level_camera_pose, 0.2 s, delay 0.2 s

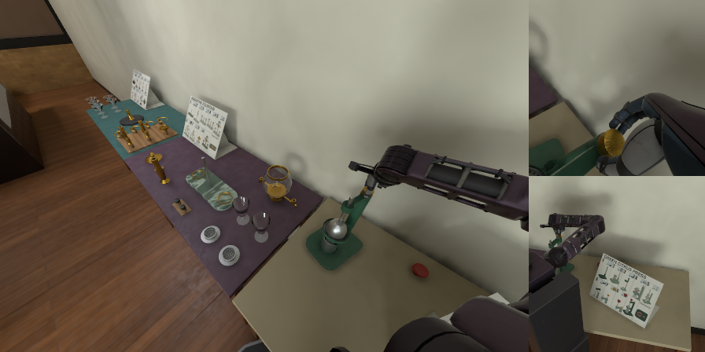R 321 424 389, -1 100 -1, 54 1 84, 35, tips 13 16 104, 20 63 105, 5 63 105, -8 34 54, -18 33 48. Base. Head -14 43. Camera 716, 0 68 73, 100 0 0
R580606347499600499554501584035t500500500i500500500m500500500r500500500l500500500 B500500500 E500500

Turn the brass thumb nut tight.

R581606347500600499476501597035r500500501l500500501
